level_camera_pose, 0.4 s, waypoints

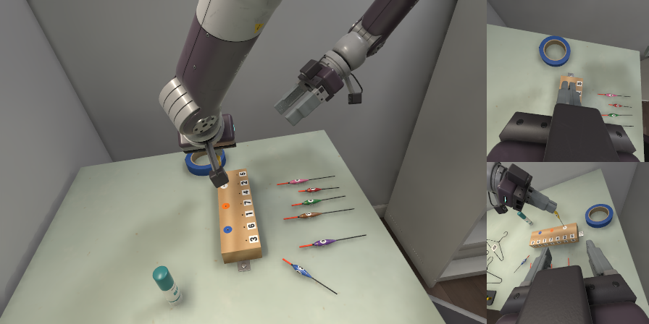R 64 320 548, -78 55 -29, -23 18 96, 70. L -96 343 467, -4 79 62, 100 -1 7, 2. Camera 496, -7 64 77, 99 11 0
R516580387422555471477518596070 L476586367496579562600499507002

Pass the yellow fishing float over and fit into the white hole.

L476588367496579562600500507000
